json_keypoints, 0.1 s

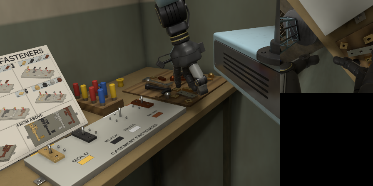R 464 194 64, -10 -25 -96, 99 11 -13, 36, tips 0 -31 158, 30 124 157, 0 28 160, -30 125 157. Base. Camera -372 403 401, 94 -1 -35, -6 -99 -11
{"arm": {"points": [476.5, 224.9, 179.3, 436.9, 191.5, 67.5, 491.9, 197.5, 60.2], "thumb": [0.0, -30.8, 157.8], "index": [30.3, 124.4, 156.7], "middle": [0.0, 28.3, 160.1], "ring": [-30.3, 124.7, 156.8]}, "base": [0.0, 0.0, 0.000]}

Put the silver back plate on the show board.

{"arm": {"points": [499.5, 218.5, 178.2, 458.4, 199.5, 63.5, 513.9, 193.7, 58.3], "thumb": [0.0, -30.9, 158.3], "index": [30.3, 123.6, 157.3], "middle": [0.0, 28.5, 160.2], "ring": [-30.3, 124.5, 157.0]}, "base": [-0.1, 0.0, 0.000]}
